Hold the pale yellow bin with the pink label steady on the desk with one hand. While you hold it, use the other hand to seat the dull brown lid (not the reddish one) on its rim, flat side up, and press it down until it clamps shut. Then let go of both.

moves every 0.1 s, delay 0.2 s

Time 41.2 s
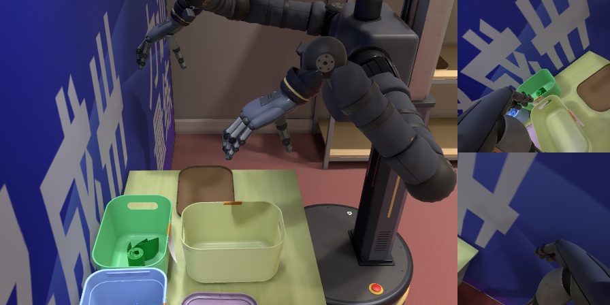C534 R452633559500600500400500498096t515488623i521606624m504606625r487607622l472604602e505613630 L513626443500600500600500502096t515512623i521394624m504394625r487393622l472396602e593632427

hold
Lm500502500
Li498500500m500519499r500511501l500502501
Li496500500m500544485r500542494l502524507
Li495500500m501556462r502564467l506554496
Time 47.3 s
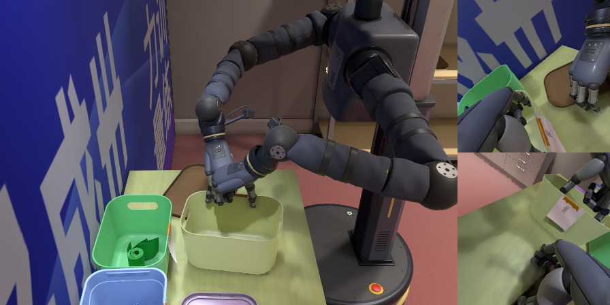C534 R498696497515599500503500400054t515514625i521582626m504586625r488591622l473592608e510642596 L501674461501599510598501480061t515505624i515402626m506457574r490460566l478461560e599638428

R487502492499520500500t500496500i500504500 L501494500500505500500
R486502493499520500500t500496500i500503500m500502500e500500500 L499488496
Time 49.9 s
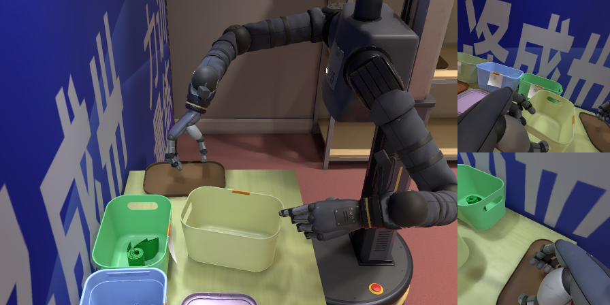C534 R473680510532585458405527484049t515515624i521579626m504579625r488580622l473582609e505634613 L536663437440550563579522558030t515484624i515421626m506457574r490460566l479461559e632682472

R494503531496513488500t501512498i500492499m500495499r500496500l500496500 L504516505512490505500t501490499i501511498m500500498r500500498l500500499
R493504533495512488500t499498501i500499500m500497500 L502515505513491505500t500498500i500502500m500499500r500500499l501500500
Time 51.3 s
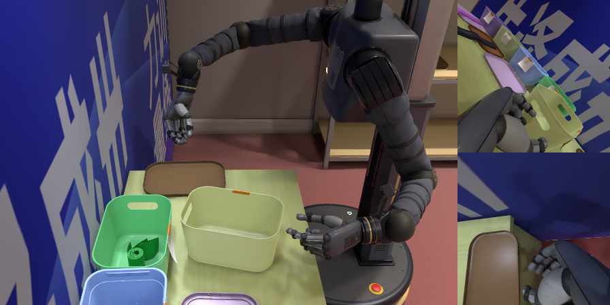C534 R466684545536560428426565517028t515525624i521568625m504570625r488570622l473572609e510643645 L537678444414510550550500586023t515480625i515427626m506457574r490460566l478461560e630694507

R501512500497510491500 L493501507500496500500e504497508
R502514500495513489500 L491501509e505497506
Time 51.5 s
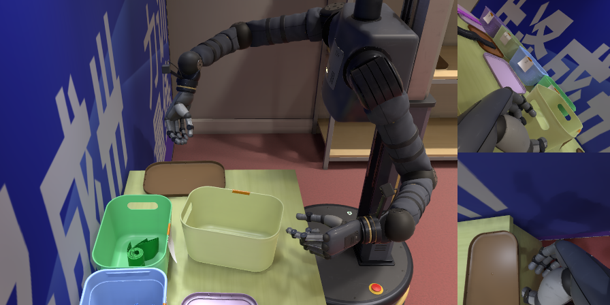C534 R466686545535558426428567518030t515524624i521569625m504570625r488570622l473572609e510645645 L536678444413510549549500587023t515480625i515427626m506457574r490460566l478461560e630694508

R502514500495513488500 L490501509t500499500i500501500e505497501
R502514499496513488500 L489501509e505497499
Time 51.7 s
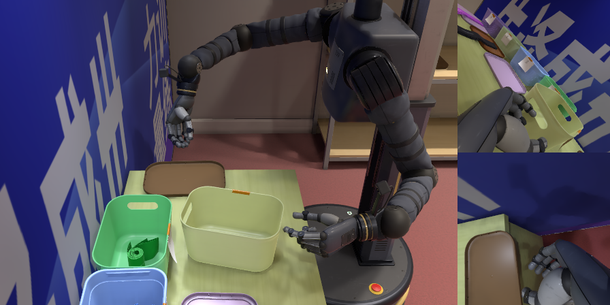C534 R467688545532552421436574522030t515524624i521569625m504570625r488570622l473572609e511647646 L534678446412511547547500588023t515480625i515427626m506457574r490460566l478461560e632693510

R502512498496513488500 L490501508t500497500e505497499
R501511499495513489500 L491501509t500495499i500503499m500500499r500500499l501500499e505497499
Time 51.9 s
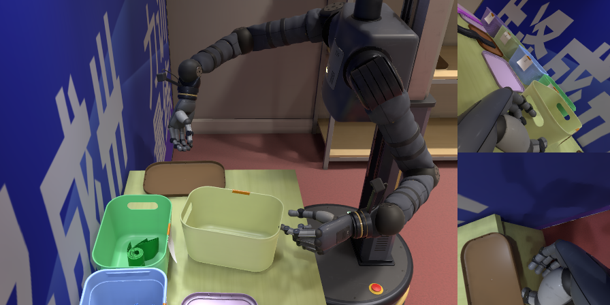C534 R467691545529546416446580526030t515524624i521569625m504570625r488570622l473572609e512650646 L532679448412511547547500588023t515479625i515427626m506457574r490460566l478461560e633693509

R501510499495512489500 L492500509i500504500m500500501r500500501l501500500e505496499
R502508498496510490500 L493500509m500500499r500500499l500500499e506496499
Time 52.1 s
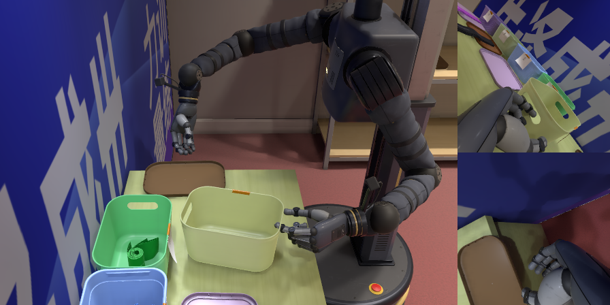C534 R467694544524541412456585527030t515524624i521569625m504570625r488570622l473572609e513652646 L530679450412511547547500588020t515477625i515428625m506457574r490460566l478461560e634692509

R502507497497509491500 L494501508i500502500m500500499r500500499l500500499e507495499
R501507496497509492500 L497501505t500497500i500505500m500500501r500499500l500501500e507495497
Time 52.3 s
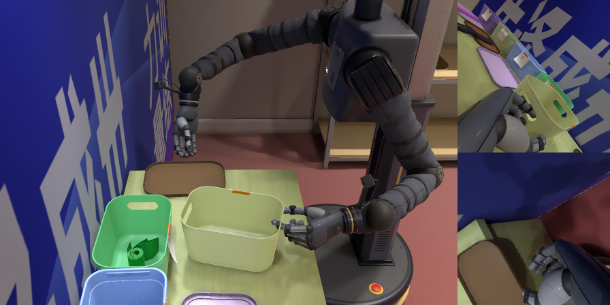C534 R467695543520536409465589528030t515524624i521569625m504570625r488570622l473572609e514654646 L528679452412511547547500588016t515475624i515430626m506457574r490460566l479461559e635691509

R501507496497509493500 L499500503i500505500m500500501r500500501l500500501e507496496
R501506495497508493500 Lt500497500i500505500e504497497
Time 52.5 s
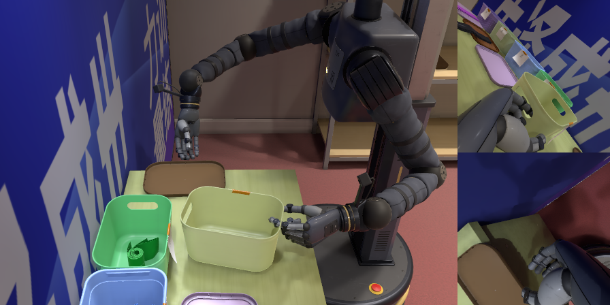C534 R467697543516533407472592528030t515524624i521569625m504570625r488570622l473572609e514656645 L527679453412511547547501588015t515474624i515432625m506457573r490460565l479461559e636690508

R501504495497508492500 Lt500497501i500505500
R501504494497508492500 Lt500497500i500505500
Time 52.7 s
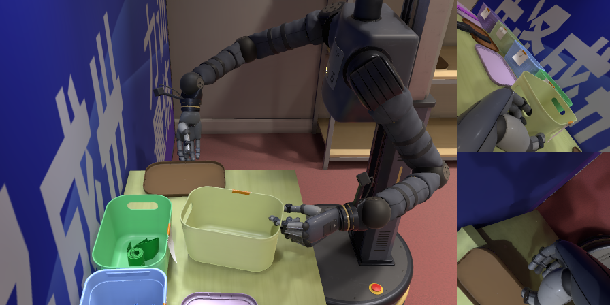C534 R467698541512530405479594527030t515524624i521569625m504570625r488570622l473572609e515657645 L527679454412511547547500588011t515472624i515435626m506457574r490460566l478461560e638689508

R502504494497508493500 Lt500496500i500505500
R501502497498505496500 Lt500495500i501506500
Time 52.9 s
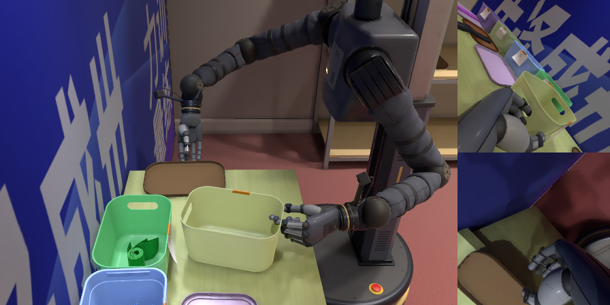C534 R467699540507527404487596526030t515524624i521569625m504570625r488570622l473572609e515658644 L527679454412511547547500588008t515470625i515438626m506457574r490460566l478461560e638689508

Li501506500
Lt500496500
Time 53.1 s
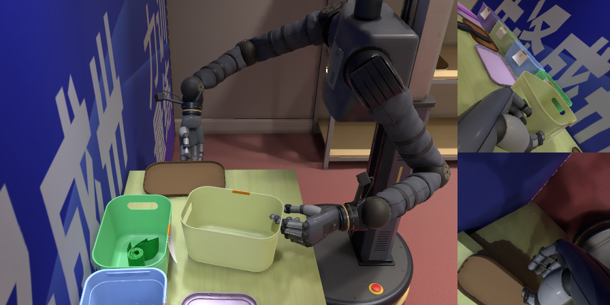C534 R467699539504525403491597525030t515524624i521569625m504570625r488570622l473572609e516659644 L527679454412511547547500588004t515468624i516441626m506457574r490460566l478461560e637689508

Lt500498499i500503499m500500499r500500499l501500499
Lm500500498r500500498l501500498
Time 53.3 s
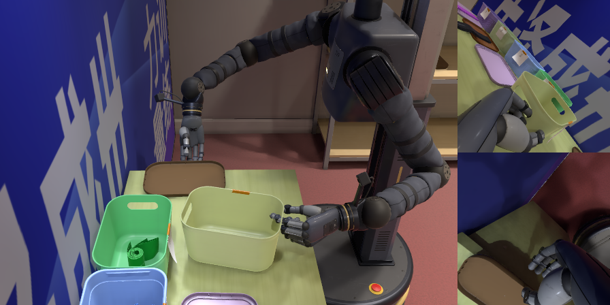C534 R467699539504525403492597525030t515524624i521569625m504570625r488570622l473572609e516659644 L527679454412511547547500588004t515468625i516442626m506457574r490460566l478461560e637689508

Lm500500497r500500497
Lt500497499l500500498
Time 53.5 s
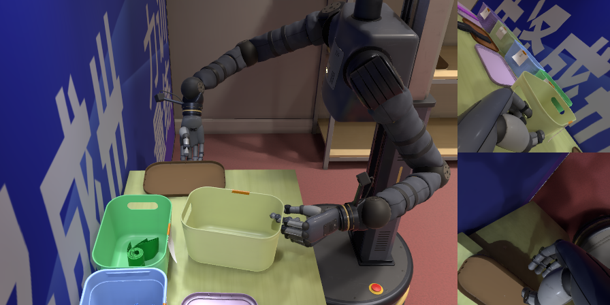C534 R467699539504525403492597525030t515524624i521569625m504570625r488570622l473572609e516659644 L527679454412511547547500588004t515468625i516443626m506457573r490460565l479461559e637689508

hold
R500500498t500502500i500498500m500498500r500498500l500498500
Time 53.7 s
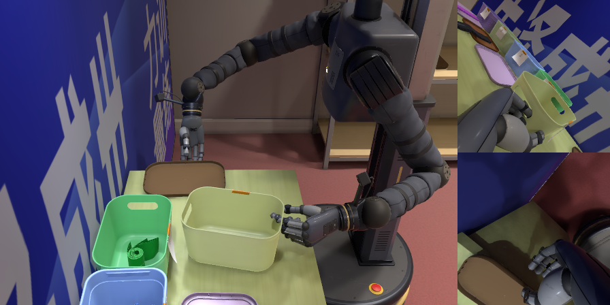C534 R467699539504525403491597525030t515524624i521569625m504570625r488570622l473572609e516659644 L527679454412511547547500588004t515468624i516443626m506457572r490460564l479461558e637689508

R500500491t501504500m500499500
R501500484t500502500m500498500r500497500l500497500
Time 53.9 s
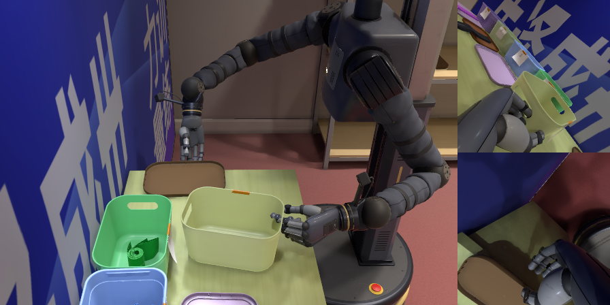C534 R467699539504525403491597525030t515524624i521569625m504569625r488569622l473572609e516659644 L527679454412511547547500588003t515468624i516443626m506457571r490460563l479461557e637689508

R501501482t500503500i500497500m500497500r500497500l500497500
R501501483t500501500i500499500m500499500r500496500l500495500
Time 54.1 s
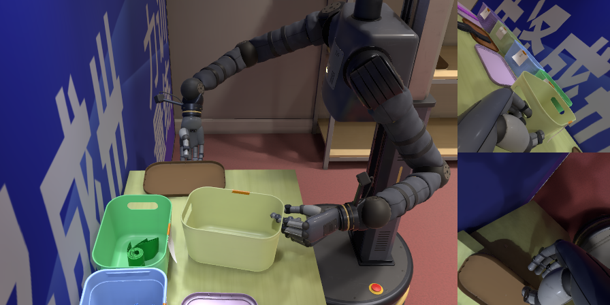C534 R467699536504525403491597525026t515527624i521567625m504568625r488567622l472570610e515660641 L527679454412511547547500588003t515468624i516443626m506457571r490460563l479461557e637689508

R500501487t501508498i500496499m500498499r500496500
R500502491t500503500i500496500m500496500r500495500l500494500
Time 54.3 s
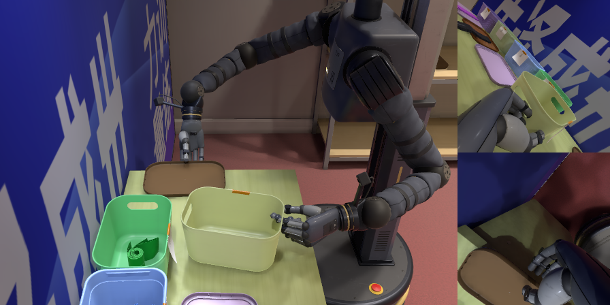C534 R468700532504525403492597525023t515528624i521566625m504566625r488565622l472568610e514660638 L527679454412511547547500588003t515468624i516443626m506457571r490460563l479461557e637689508

Rt500502501r500495500l500494500
R501500499i500498501r500495500l500494500
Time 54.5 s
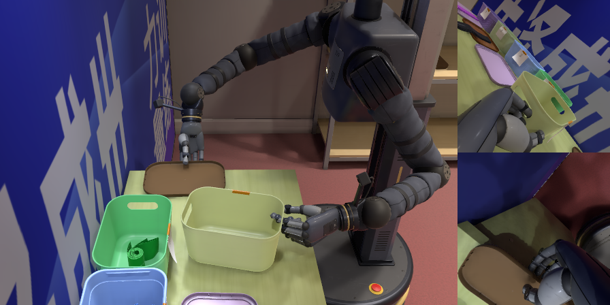C534 R467700530504525403491597525018t516532623i521564624m504565624r488563622l472565610e514660636 L527679454412511547547500588003t515468624i516443626m506457571r490460563l479461557e637689508

Rt500501501i500497501m500496501r500495500l500494500
Rt500504500i500496500m500496500r500495500l500494500
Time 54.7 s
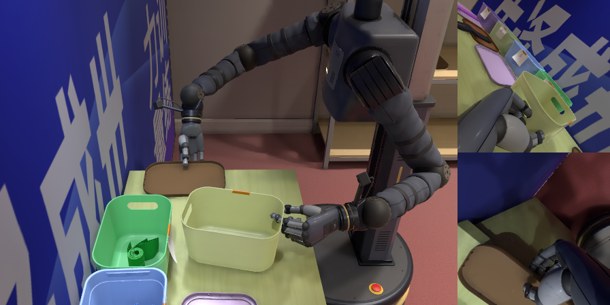C534 R468700529504525403491597525017t515531624i521562625m504563625r488559622l472561610e514660635 L527679454412511547547500588003t515468624i516443626m506457571r490460563l479461557e637689508

Rt500505500i500494500m500495500r500495500l500494500
Rt500505500i500494500m500495500r500495500
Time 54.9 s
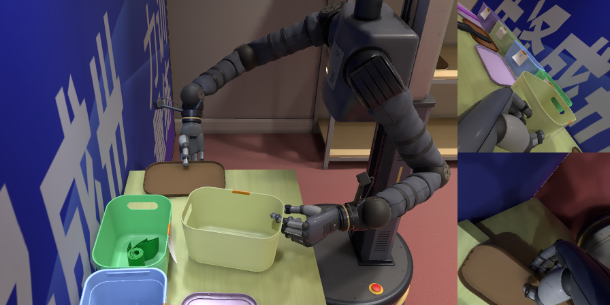C534 R468700529504525403491597525013t515532624i521560626m504560626r488556622l472557610e514660636 L527679454412511547547500588003t515468624i516443626m506457571r490460563l479461557e637689508

R500496500t500505500i500495500m500495500r500496500
R500491500t500505500i500494500m500495500
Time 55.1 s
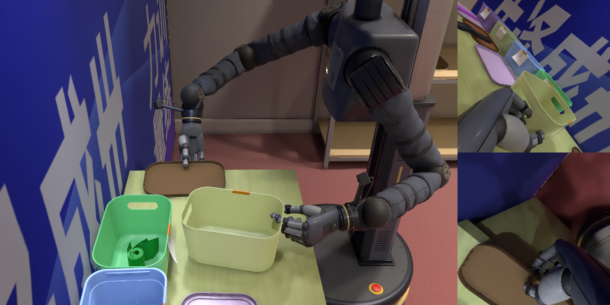C534 R468700529504525403491597525005t515536624i521556626m504557625r488553622l472553610e514660636 L527679454412511547547500588003t515468624i516443626m506457571r490460563l479461557e637689508

R500485500500499504500t499505500m500495500
R501480500501498510500t500503499i500497499m500499500l500497500
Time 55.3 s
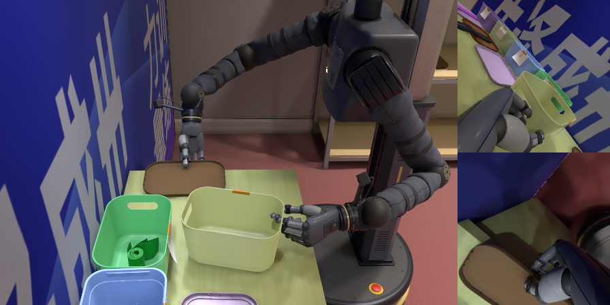C534 R468698529504525403491597525002t515537625i521554626m504554625r488552622l472553610e514659636 L527679454412511547547500588003t515468624i516443626m506457571r490460563l479461557e637689508

R502476499502498514500t501512495i499493496m500498498r500498499e496486510
R504474498501497517500t502520491i499489494m500497497r500497499e495484510 L500500500
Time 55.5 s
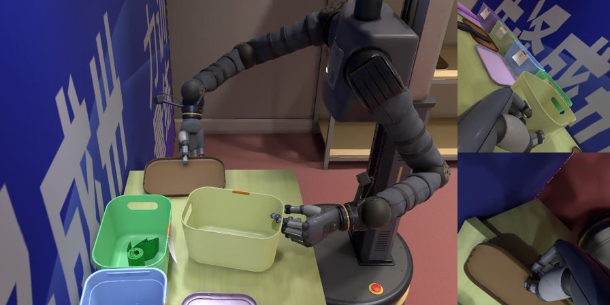C534 R468694529504526404484595525000t515538625i521554626m504553626r488551622l472553610e513658637 L527679454412511547547500588003t515468624i516443626m506457571r490460563l479461557e637689508

R505472497501496518500t502522490i499488494m500496497
R506471498502497519500t502520492i499487495m500495498r500497499
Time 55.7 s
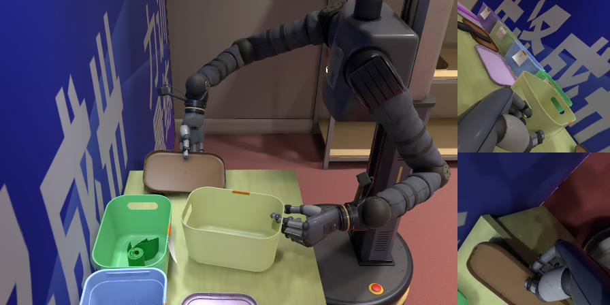C534 R469687529502528404468591526000t516541623i521554625m504553624r488551622l472550610e512654640 L527679454412511547547500588003t515468624i516443626m506457571r490460563l479461557e637689508

R507469497502497519500t502518492i499486494
R508469496501496518500r501497499
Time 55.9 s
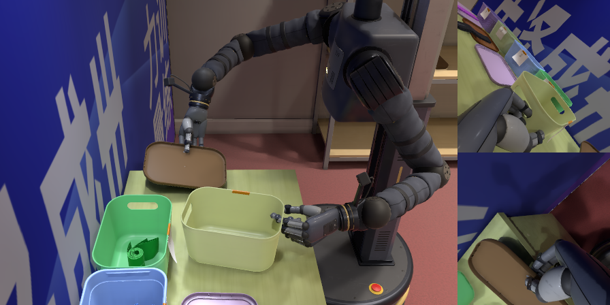C534 R470682529500530404458587527000t516541623i520554625m504552624r487550622l472550610e511651641 L527679454412511547547500588003t515468624i516443626m506457571r490460563l479461557e637689508

R508470496501496518500i500485494
R509472496501497518500
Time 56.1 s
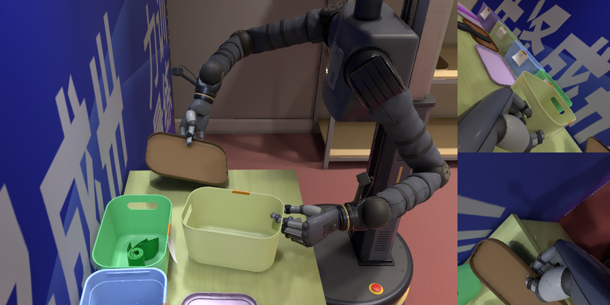C534 R471675528499531405445580526000t516541623i520554625m504552624r487549621l472550610e510648642 L527679454412511547547500588003t515468624i516443626m506457571r490460563l479461557e637689507

R508475495501497519500e497489500
R508477495502497519500e497491498
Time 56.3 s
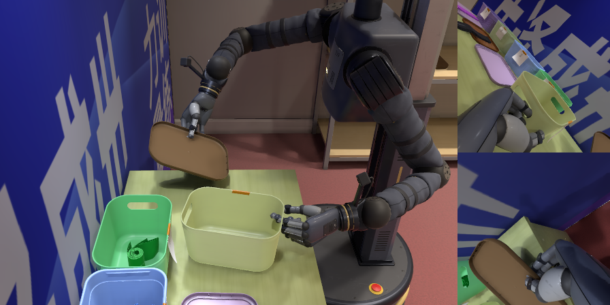C534 R473669527497532405434571526000t516541623i522553626m504552624r488549622l472550610e510647643 L527679454412511547547500588003t515468624i516443626m506457571r490460563l479461557e637689507

R509478494501497519500e500504496
R509479493501496518500e501509495
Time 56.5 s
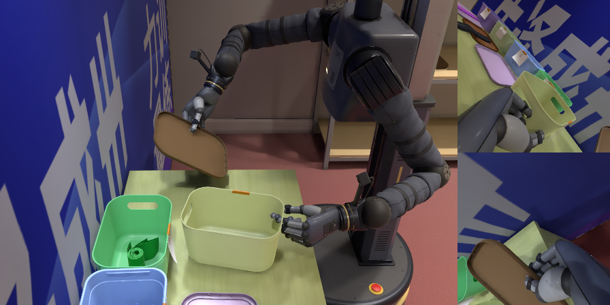C534 R475664526494533406424560525000t516540623i522553626m504552624r488549622l472550610e509644642 L527679454412511547547500588003t515468624i516443626m506457571r490460563l479461557e637689508

R509479493501496518500
R510480492501497519500e500505493
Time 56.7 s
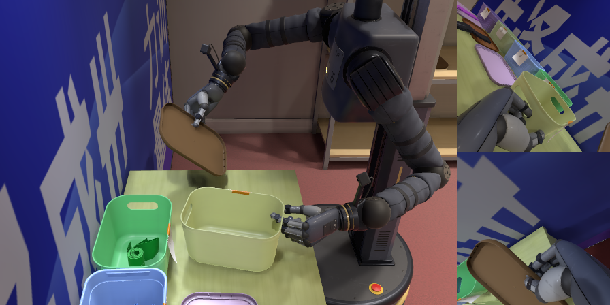C534 R477659524493533406416548524000t516540623i522553626m504552624r488549622l472550610e509646641 L527679454412511547547500588003t515468624i516443626m506457571r490460563l479461557e638690507

R510481491502497519500e502512490
R510482491502497519500e501508490
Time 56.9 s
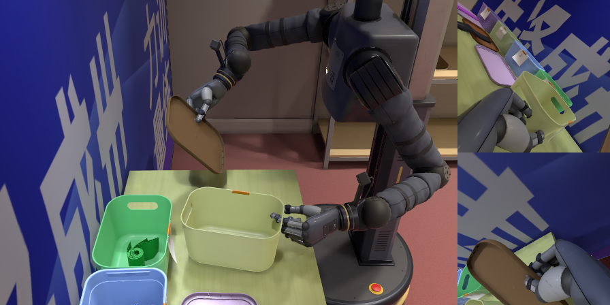C534 R479655523490533406409535522000t516540623i522553626m504552624r488549622l472550610e509647640 L527679454412511547547500588003t515468624i516443626m506457571r490460563l479461557e638690507

R511482490501497519500e498500492
R512483489501496518500t500519492i498487494m501497498
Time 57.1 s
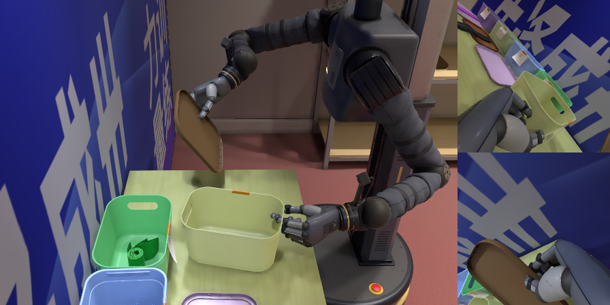C534 R481651521487533407404521520000t516540623i522553626m504552624r488549622l472550610e510649638 L527679454412511547547500588003t515468624i516443626m506457571r490460563l479461557e637689508

R511484489501496518500
R511486490501497518500
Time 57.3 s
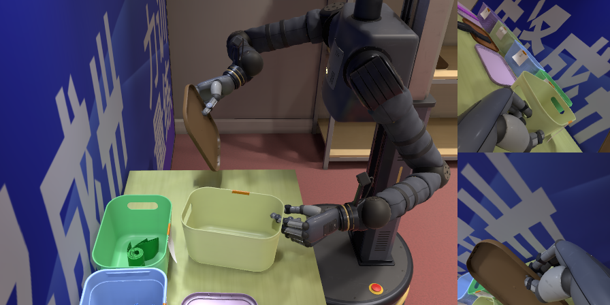C534 R483647518486533407402507518000t516540623i522553626m504552624r488549622l472550610e509648636 L527679454412511547547500588003t515468624i516443626m506457571r490460563l479461557e638690507

R507492494501498511500
R502497498
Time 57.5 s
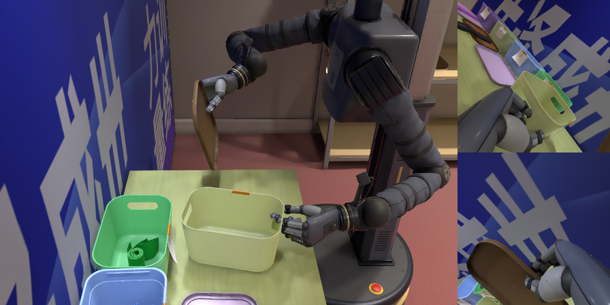C534 R485644516483532407401493515000t516540623i521553625m505552624r488549622l472550610e508648634 L527679454412511547547500588003t515468624i516443626m506457571r490460563l479461557e638690507

R500499500
R500500500499500500500
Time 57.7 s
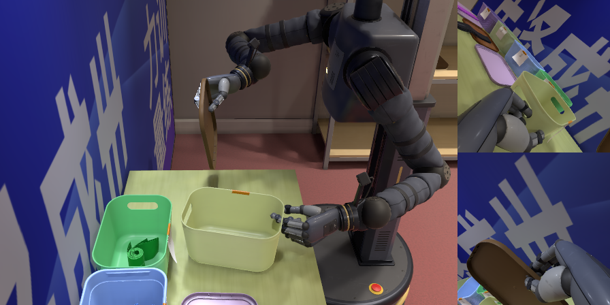C534 R486643515483532407402490514000t516540623i521553625m505552624r488549622l472550610e508648634 L527679454412511547547500588003t515468624i516443626m506457571r490460563l479461557e638690507

hold
hold
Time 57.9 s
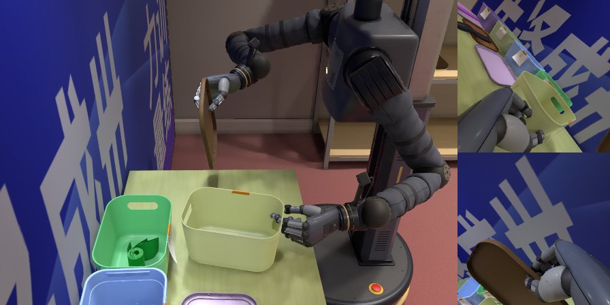C534 R486643515483531407402490514000t516540623i521553625m505552624r488549622l472550610e508648634 L527679454412511547547500588003t515468624i516443626m506457571r490460563l479461557e638690507

R505494494501498508500e498493495
R510487487503496515500
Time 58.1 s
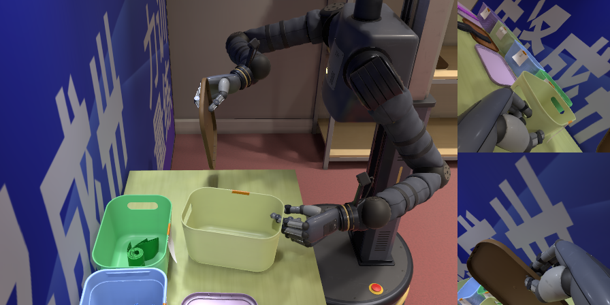C534 R486643515483531407402489514000t516540623i521553625m505552624r488549622l472550610e509648634 L527679454412511547547500588003t515468624i516443626m506457571r490460563l479461557e638690507

R512486483503495518500m500497499r500497498
R511489483503494518500
